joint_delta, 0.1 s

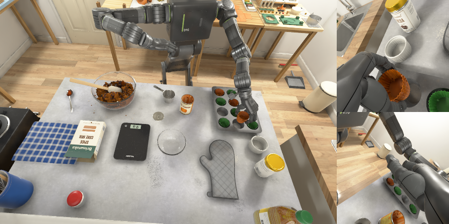R joints 114 72 -101 104 148 -79 -68, 347 -244 303, -4 26 -97, -15 95 26, 0, tips 64 96 80, 23 81 105, 5 84 111, -13 78 106, -32 68 91. L joints 66 7 -48 53 15 -84 60, 675 143 102, 0 0 -100, -86 -50 0, 53, tips 15 -11 124, 24 -78 126, 6 -79 125, -10 -41 59, -21 -41 54. Torso joints 384. Base. Camera 1085 -398 865, -56 15 -82, 20 98 4

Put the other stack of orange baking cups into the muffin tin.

Rt500500500i500500500m500500500r500500500l500500500 L472497495480486541511485t501494500i500503500m500502499r500500500l500500500 B500500500
